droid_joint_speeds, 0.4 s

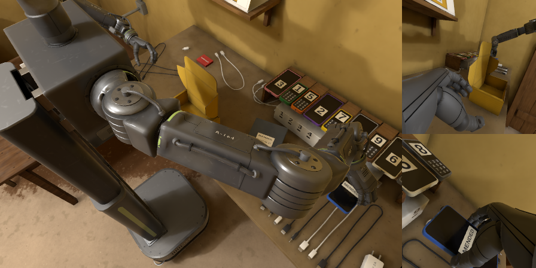R joints 84 71 -116 79 55 -70 115, 462 -584 960, 0 0 -100, 0 -100 0, 63, tips 13 2 105, 17 77 105, 4 78 105, -11 78 102, -23 74 91. L joints 79 85 -125 104 -9 54 108, 300 264 1001, -45 -69 -57, -76 63 -17, 46, tips 13 -10 104, 18 -68 105, 3 -69 105, -11 -69 102, -23 -71 92. Torso joints 849. Base. Camera 14 -534 1668, 29 46 -84, 77 -64 -9

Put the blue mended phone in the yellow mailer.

[0.00, 0.04, 0.00, 0.02, -0.01, 0.02, -0.01, 0.41, 0.002, 0.017, -0.005, 0.000, -0.008, -0.003, -0.001, -0.004, -0.002, 0.000, 0.000, 0.000, 0.000, 0.000, 0.000, 0.01, 0.04, 0.00, 0.06, -0.03, -0.04, 0.01, 0.43, 0.000, 0.000, 0.000, 0.000, 0.000, 0.000, 0.000, 0.000, 0.000, 0.000, 0.000, 0.000, 0.000, 0.000, 0.000, 0.000, -0.099, -0.102, -0.002]
